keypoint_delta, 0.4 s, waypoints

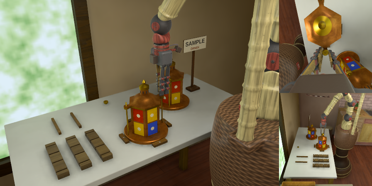R 74 477 1018, 0 100 1, -46 -1 89, 22. Base. Camera 1444, -2 43 90, 100 5 0

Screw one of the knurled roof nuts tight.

R500500500466499506535499496 B500500500
